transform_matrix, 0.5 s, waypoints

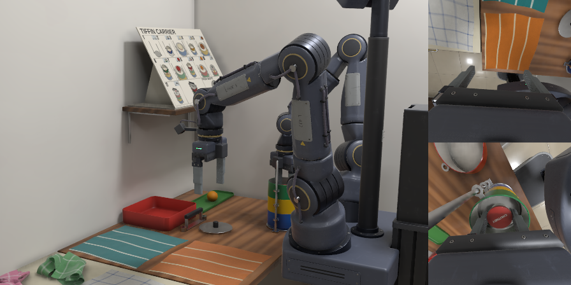R 295 -211 133, 0 0 -100, -88 48 0, 52. L 339 236 247, 0 0 -100, 0 -100 0, 110. Base. Camera -339 1480 625, 46 -87 -18, -88 -47 1
right matrix: -0.480 -0.877 0.000 0.295 -0.877 0.480 -0.001 -0.211 0.000 -0.001 -1.000 0.133; gripper: 0.052
left matrix: 1.000 0.000 0.001 0.339 0.000 -1.000 -0.002 0.236 0.001 0.002 -1.000 0.247; gripper: 0.110
base: 0.000 0.000 0.000

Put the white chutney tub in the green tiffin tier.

right matrix: -0.479 -0.878 0.000 0.296 -0.878 0.479 0.000 -0.211 0.000 0.000 -1.000 0.134; gripper: 0.067
left matrix: 1.000 0.000 -0.001 0.339 0.000 -1.000 0.000 0.236 -0.001 0.000 -1.000 0.247
